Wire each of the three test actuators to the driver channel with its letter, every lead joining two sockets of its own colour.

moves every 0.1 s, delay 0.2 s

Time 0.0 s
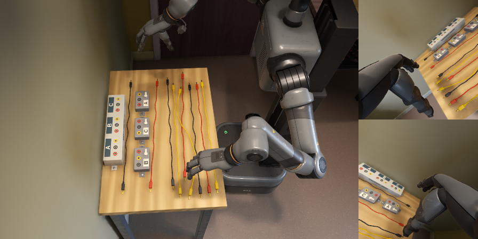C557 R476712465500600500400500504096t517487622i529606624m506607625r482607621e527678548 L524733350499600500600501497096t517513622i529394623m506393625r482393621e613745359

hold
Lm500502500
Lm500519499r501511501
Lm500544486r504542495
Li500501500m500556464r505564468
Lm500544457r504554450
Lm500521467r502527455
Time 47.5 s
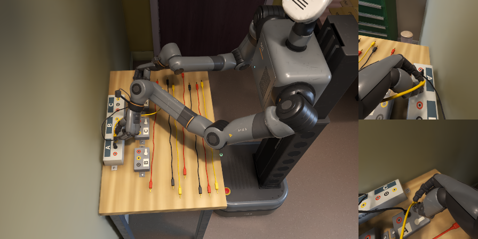C557 R454780471470573438423520561000t516536623i524557624m506545564r486543557e572767505 L437774403431572491464477590000t513464624i524444625m506455564r486457557e537746388

L498509490500509500500i498528485
L498511492500507499500m500500499
L498511495500497499500r500500499
L498511498500487500500
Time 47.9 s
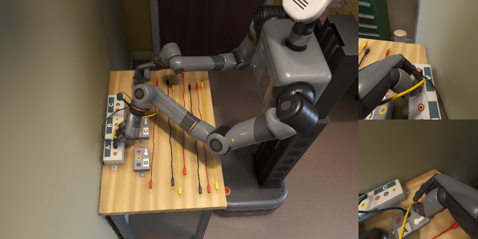C557 R455780471470573438423520561000t515537623i524557624m506545564r486543557e572767505 L436776402430572498474477594000t509462622i524446624m506455564r486457557e539749384

R499501500 L498511500500482499500
L498511500499483499500e490483528
L499510498499496499500e499497508
L500509495500509499500e507511485
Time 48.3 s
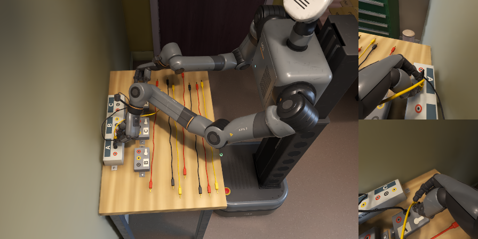C557 R455779471470573438423520561000t515537623i524557624m506545564r486543557e572767505 L436777401432572486457476587000t506461621i524448624m506455563r486457556e537745389

L500508495500510499500e507511485
hold
L499508497
hold
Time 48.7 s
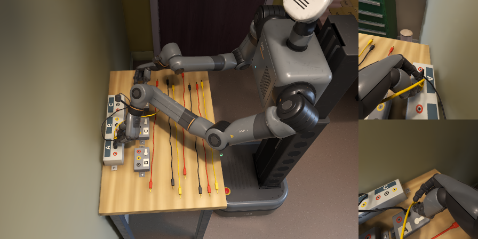C557 R455779471470573438423520561000t515537623i524557624m506545564r486543557e572767505 L436778401431571491464476590000t506461621i524447624m506455563r486457556e538747388

hold
L499504498t513475490i498524486
L498501499t512477491i498522488
L498499499t512478492i498521489
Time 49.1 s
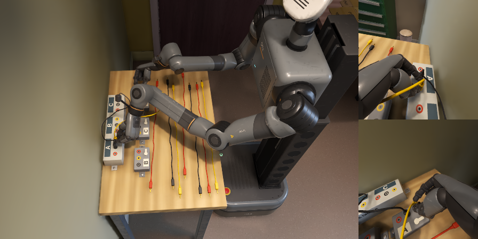C557 R455780471470573438423520561000t515537623i524557624m506545564r486543557e572767505 L436778401431571491464476590000t506461621i524447624m506455563r486457556e538747388

L499497499t512480493i498520490
L499497499i499519490
Lt513481494i499519491
Li499518491
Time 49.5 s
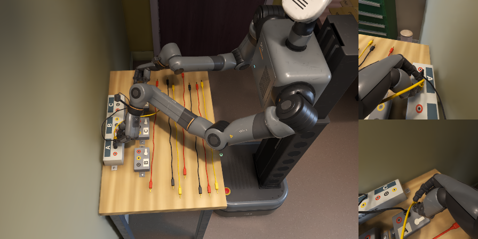C557 R454780471470573438423520561000t515537623i524557624m506545564r486543557e572767505 L436777401432572491463477590000t506461621i524447624m506455563r486457556e538747388

Lt513482494
Lt512483494i498517491
L499502498t512484495i499516492
L500506498t509488497i499512495
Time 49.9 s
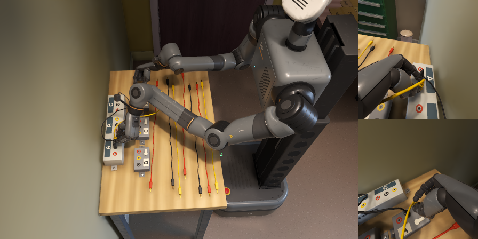C557 R454780471470573438423520561000t515537623i524557624m506545564r486543557e572767505 L436777401432572491464477590000t506461622i524447624m506455563r486457556e538746388

L500506498t503496499i499504498
L499506498t499500500i500499500
Lt499501500i500499500
Lt500501500i500497500
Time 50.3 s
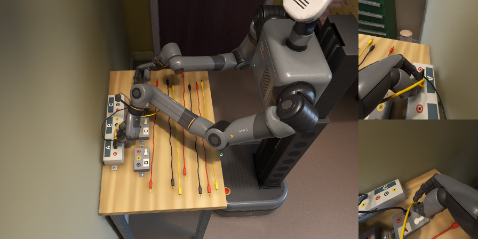C557 R455780471470573438423520561000t515537623i524557624m506545564r486543557e572767505 L436778401431572491464477590000t506462622i524446624m506455563r486457556e538747388

Lt501501499i500497500
Lt503505500i501492501m500500502r500501502
Lt508506501i501490501m500500506r500501505
Lt511507502i501489502m500500507r500503506
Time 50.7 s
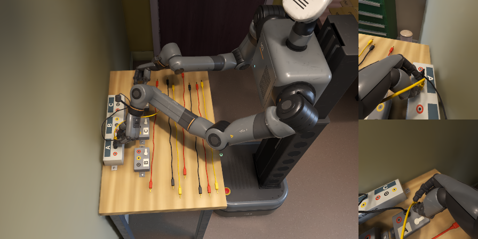C557 R455780471470573438423520561000t515537623i524557624m506545564r486543557e572767505 L436778401431572490464477590000t506465622i524446624m506455563r486458556e538747388

Lt508503502i501488502m500500506r500502506
L499502497t504500501i501488502m500500505r500501505
L500499496i501488502m500501505r500500504
L502494495t501499500i501488502
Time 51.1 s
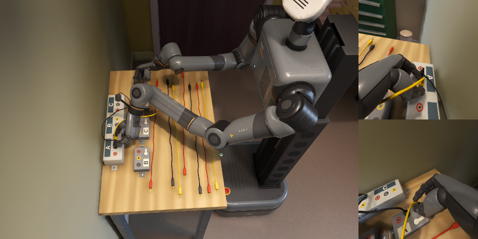C557 R455780471470573438423520561000t515537623i524557624m506545564r486543557e572767505 L436778402431572490464477590005t516471624i525442624m506456571r487460564e538747389

L506485494500501500500m500500502r500500502
L510475494500504500500i501489502
L515469490500508500500
L520467488500511500500i500502501e513514473
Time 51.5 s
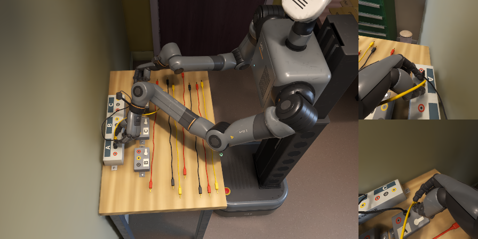C557 R454780471470573438423520561000t515537623i524557624m506545564r486543557e572767505 L439772401431572492466477591009t517469624i525432625m506456575r487460567e540749386

L524469484500514500500i499507500
L526473480499516499500i499508499
R500499501499501498500 L524480478497516498500
R500499500499501497500 L520487478495515497500
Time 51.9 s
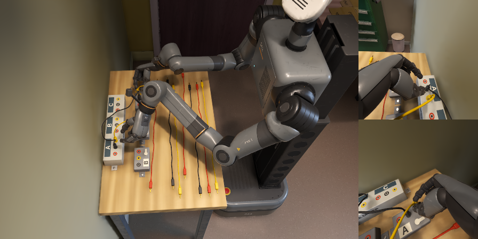C557 R454780471470573438423520561000t515537623i524557624m506545564r486543557e572767505 L449759395431573507486478596007t517470624i525435626m506456575r487460567e548755373

R499499500498500495500 L515493481493513495500i500501500
R499499500497500492500 L511498484490511493500
R499498500497500491500 L508501486488511492500e502495478
R500498500497500491500 L506503487488511492500e500494479
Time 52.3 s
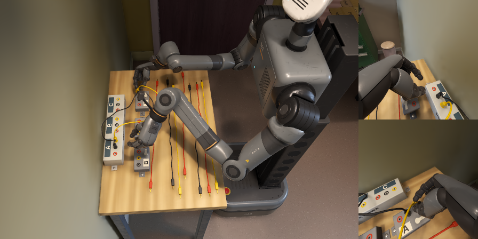C557 R454779471474573437425526561000t515537623i524557624m506545564r486543557e570767504 L457755387438577512503486599006t517470624i525437625m506456575r487460567e553757364

R500498499497500490500 L506502487488510492500e501494481
R499498499496500490500 L506503487488510492500
R499498500496500491500 L506502488488510492500
R499499500497500492500 L506503488488510492500
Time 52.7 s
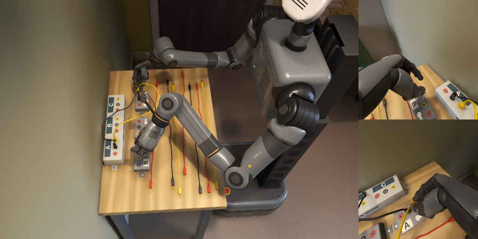C557 R455779470485573433430540560000t515537623i524557624m506545564r486543557e564766504 L460757382450586506518504598006t517470624i525438625m506456575r487460567e554755355

R500499500498500494500 L506503488488510492500
R500499500499500496500 L507503488488511492500
L507503489489511492500
R500499500 L506503489489510492500
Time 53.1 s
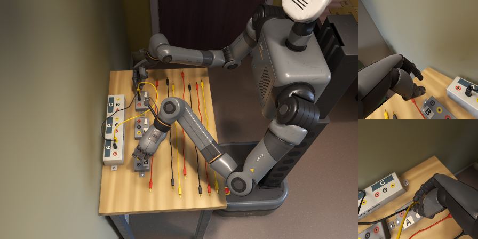C557 R455778470492571430436550558000t515537623i524557624m506545564r486543557e559764503 L463758376462592497535518592006t517470624i525438625m506456575r487460567e555752348

L506503489488510492500
L506504489488511492500e503489482
L506505490488511492500e503489482
L505506490488510492500e503490486
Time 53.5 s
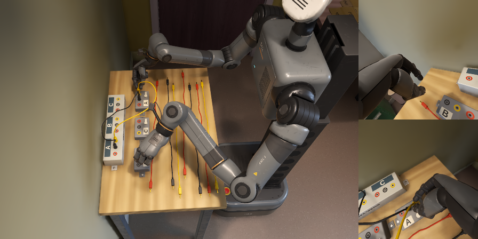C557 R454778470493571430436550558000t515537623i524557624m506545564r486543557e558764503 L467760370473595483554529579006t517470624i525438625m506456575r487460567e558748338

L503509492488510492500e502491488
L502511494488510492500
L501512495488510492500
L500513496488511493500
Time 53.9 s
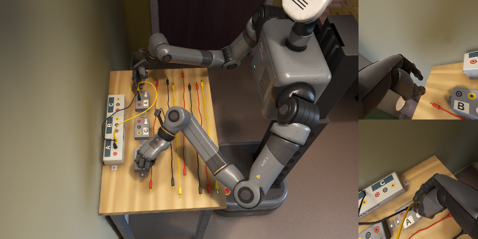C557 R455778470493571430436550558000t515537623i524557624m506545564r486543557e558764503 L469764366482593469569534563006t517470624i525438625m506456575r487460567e558744333

L500514497488511493500
L500514497489510492500
L500514496489510492500
L500515496488511492500
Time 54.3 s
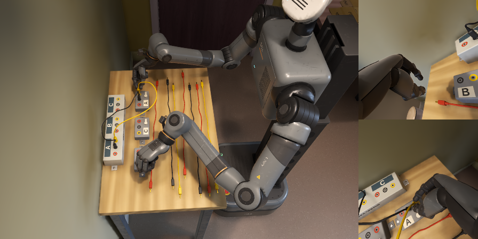C557 R455778470493571430436550558000t515537623i524557624m506545564r486543557e558764503 L469770364487588455582535545006t517470624i525438625m506456575r487460567e558741330

L501515497488511492500
L501514497488510492500
L502515497489510492500
L504516499489510493500e499494496
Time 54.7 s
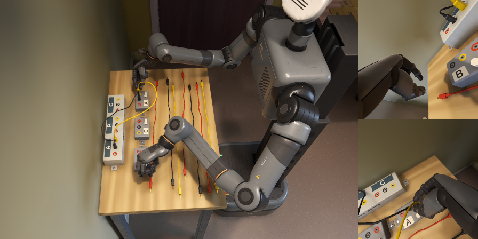C557 R455778470493571430436550558000t515537623i524557624m506545564r486543557e558764503 L469776362489580441592530525006t517470624i525438625m506456575r487460567e558739329

L505516500491508494500e499495497
L505515500493507495500
L505513501495504497500
L504510501498502498500
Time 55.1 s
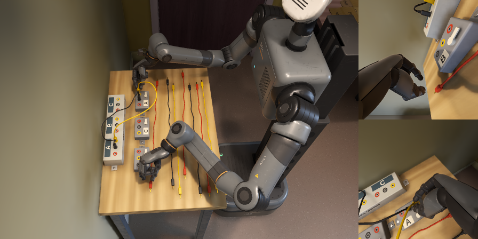C557 R455778470493571430436550558000t515537623i524557624m506545564r486543557e558764503 L471782361489573432597524510006t517470624i525438625m506456575r487460567e558737328

L502505500
hold
hold
hold
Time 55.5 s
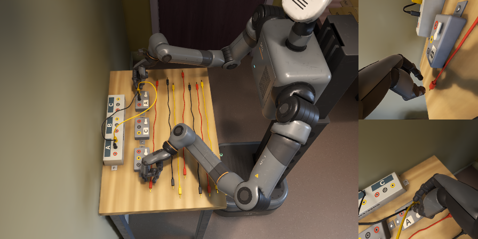C557 R455778470493571430436550558000t515537623i524557624m506545564r486543557e558764503 L472785361489571430597522506006t517470624i525438625m506456575r487460567e558738328

R500499500
R500498500
R500498500
R501498501
R502499501
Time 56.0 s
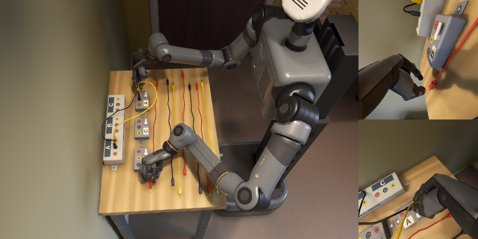C557 R454777470493571430436550558000t515537623i524557624m506545564r486543557e558764503 L472785361489571431597522506006t517470624i525438625m506456575r487460567e558737328

R502501501
R501502500
R501502500
R501504500
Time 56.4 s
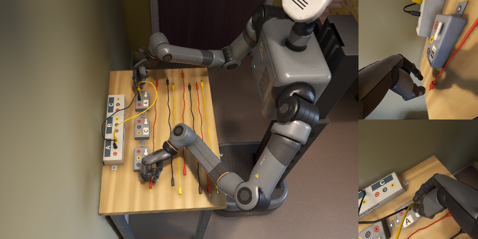C557 R455778471493571430436550558000t515537623i524557624m506545564r486543557e559764503 L472785361489571431597522506006t517470624i525438625m506456575r487460567e558737328

R500506500
hold
R500501500
hold
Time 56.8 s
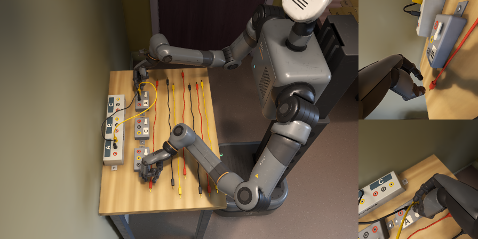C557 R455780471493571430436550558000t515537623i524557624m506545564r486543557e559764503 L472785361489571431597522506006t517470624i525438625m506456575r487460567e558737328

hold
R498501500499497500500
R497503501499494500500
R497504502500493500500
R497504501500495499500t502508498i499493498m500500499r500500499
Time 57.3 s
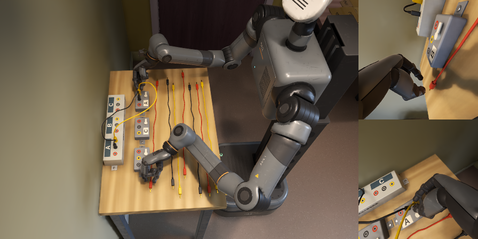C557 R455780471496571430433551555000t516536623i524556624m506545564r486543557e558764503 L472785361489571431597522506006t517470624i525438625m506456575r487460567e558737328

R499505500500502499500t502506499i500496499
R502507499501509500500m500499502r500499501
R503507498501511500500m500499503r500499503
R502506498500510499500m500499504r500499504
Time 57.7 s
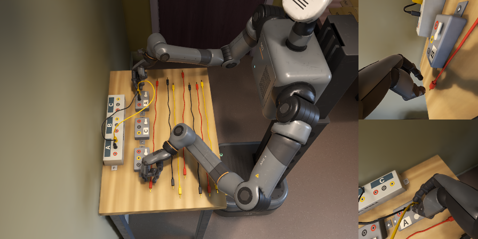C557 R454780471496571429433551555000t516535623i524555624m506545564r486543556e558763504 L472785361489571431597522506006t517470624i525438625m506456575r487460567e558737328

R500503499500506500500i500496498m500500503
Rm500500503r500500502
R501503500r500500502
hold
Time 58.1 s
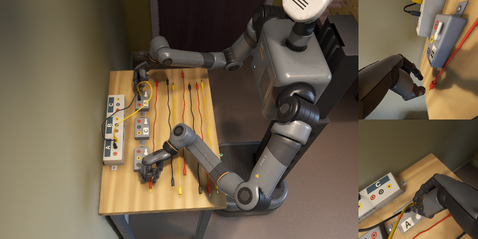C557 R454781471488571431440550562000t517535624i524555624m506544568r487541560e560765501 L472785361489571431597522506006t517470624i525438625m506456575r487460567e558737328

R500503500
hold
R499503500500500499500t501508498
R499505500500496499500m500500501
R498507501500491499500
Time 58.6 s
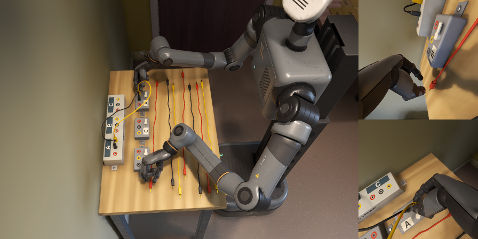C557 R455781471488571431440550562000t517535624i524555624m506544569r487541562e561765501 L472785361489571431597522506006t517470624i525438625m506456575r487460567e558737328

R497508502500488500500
R497508501500489500500
R499509500501499499500
R502509499501509499500
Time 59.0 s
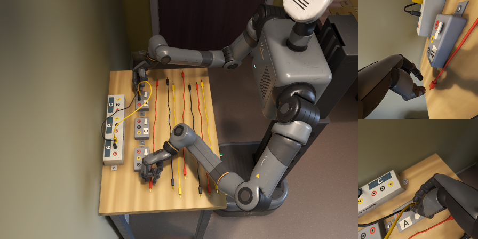C557 R454782471496571429433550554000t517534624i524555623m506544570r487541562e559764503 L472785361489571431597522506006t517470624i525438625m506456575r487460567e558737328

R503509499500513499500
R502508499500512499500
R501508499501507499500
Re502501502
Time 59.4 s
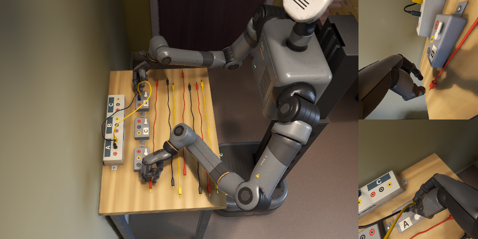C557 R454782471489570430438550560000t518533624i524554623m506544570r487541562e561765501 L473785361489571431597522506006t517470624i525438625m506456575r487460567e558737328

hold
hold
R501508500500506498500r500499501e504501502
R502508501500510499500e507502501
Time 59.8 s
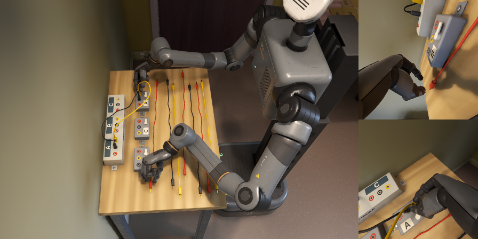C557 R455782471487571431440550563000t518533624i524554623m506544570r487541562e561765502 L473785361489571431597522506006t517470624i525438625m506456575r487460567e558738328

R501508501501501499500
R498509501501489499500
R496510502501484499500
R496510502501486499500
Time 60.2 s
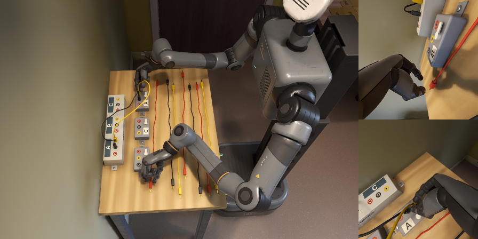C557 R455782471483571431444550566000t518533624i524554623m506544570r487540563e562765503 L473785361489571431597522506006t517470624i525438625m506456575r487460567e558738328

R499510500500497499500i500498500
R501509500500508498500
R502509499501509498500
hold
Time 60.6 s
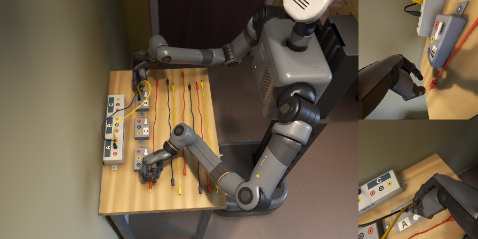C557 R454783472493570429435551557001t518531625i524553623m506544570r487540563e560764505 L473785361489571431597522506006t517470624i525438625m506456575r487460567e558738328

hold
hold
hold
hold
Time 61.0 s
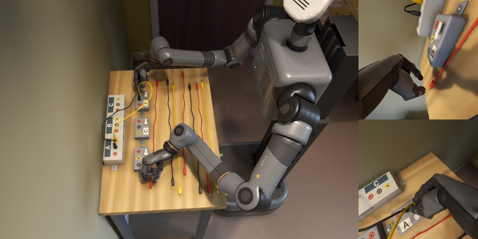C557 R455783472489571430439551561001t518531625i524553623m506544570r487540563e561765504 L473785361489571431597522506006t517470624i525438625m506456575r487460567e558738328

hold
hold
R500505500
R500501500501500499500t499511497
R500501500t499508498i500501500m500500501r500500501
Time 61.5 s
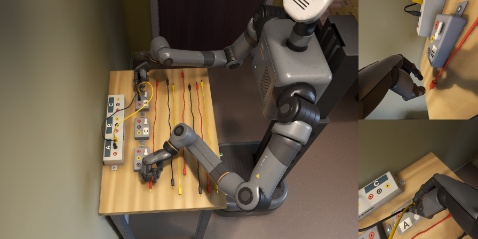C557 R455783472489571430439551561001t518531624i524553623m506544570r487540563e561765504 L473785361489571431597522506006t517470624i525438625m506456575r487460567e558738328

R500501500t499502499i500505501m500500503r500500502
Rt500498499i501508501m500500504r500500504
Rt500497500i501507501m500500504
hold
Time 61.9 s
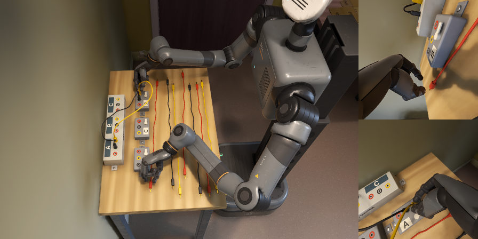C557 R455782472490571430439551561001t517533624i524557624m506544572r487540564e561765504 L472785361489571431597522506006t517470624i525438625m506456575r487460567e558738328

Rt499498500
R500501499502500503500
R500501498503499506500
R501501498505499509500
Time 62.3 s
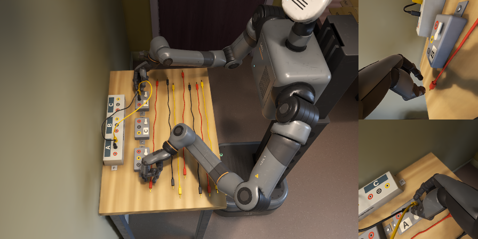C557 R455783472489571431439550561007t517530624i525562625m506544575r487540567e561765504 L472785361489571431597522506006t517470624i525438625m506456575r487460567e558738328

R501502498507499512500t500501500
R501502498507499514500
R502502497507499513500
R501502498506499511500
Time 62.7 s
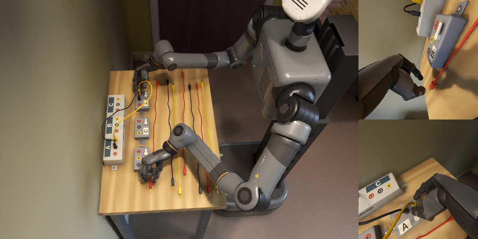C557 R455783471481574436432537563008t516529624i525562625m506544575r487540567e566766505 L472785361489571431597522506006t517470624i525438625m506456575r487460567e558738328

R501502499504499508500
R500501499
hold
R500500500
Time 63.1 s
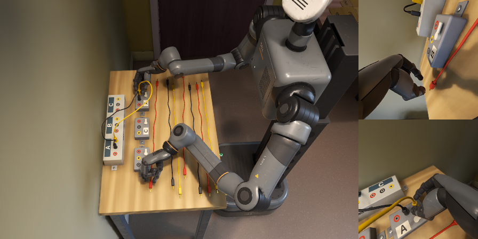C557 R455784470469575442426519564007t516530624i525562625m506544575r487540567e573767506 L472785361489571431597522506006t517470624i525438625m506456575r487460567e558738328

Rt501503500i500497500
Rt500505500i499495500
Rt500505500i499495500
Rt500500499i499494500
Rt500501500i500497500
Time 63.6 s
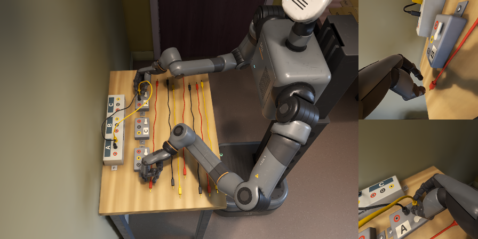C557 R455784470469575442426520564004t517532624i525560625m506544575r487540567e573767505 L472785361489571431597522506006t517470624i525438625m506456575r487460567e558738328

Rt501507498i500494497m500500499r500500499
Rt501514496i499490495m500500497r500500497
Rt502517495i499487494
Rt502515495m500500497r500500497
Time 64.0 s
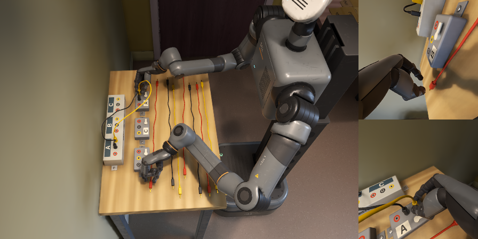C557 R455784470469575442426520564002t516532624i524557625m506544575r487540567e573767505 L472785361489571431597522506006t517470624i525438625m506456575r487460567e558738328

Rm500500497r500500497
Rm500500497r500500497
Rm500500497r500500497
hold
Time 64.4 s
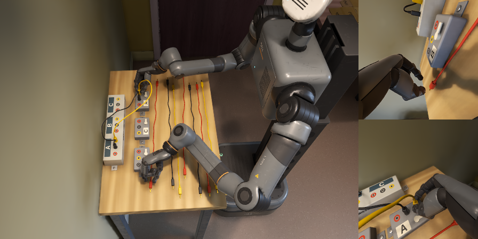C557 R455784470469575442426520564000t515535623i524557625m506544571r487541563e573767505 L472785361489571431597522506006t517470624i525438625m506456575r487460567e558738328

Rt504513496m500500497r500500497
Rt504516495i499483493m500500497
R499499500500496501500t505525490i498475487m500500497r500501498
R497499500500492501500t506527488i498473485m500500497r500501498
R496502501500491500500t506528488i498473485m500501498
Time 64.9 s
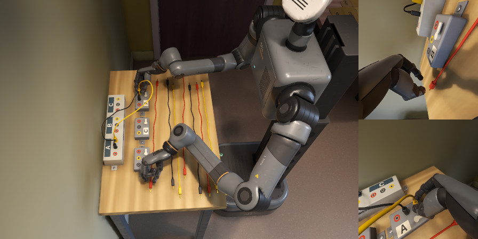C557 R455784470470575441425520564000t516535623i524556625m506544566r487541559e572767506 L472785361489571431597522506006t517470624i525438625m506456575r487460567e558738328

R497506501500493500500m500501498r500501499e496496512
R499509500500503500500r500501499
R501512499500513499500
R501512498500518499500
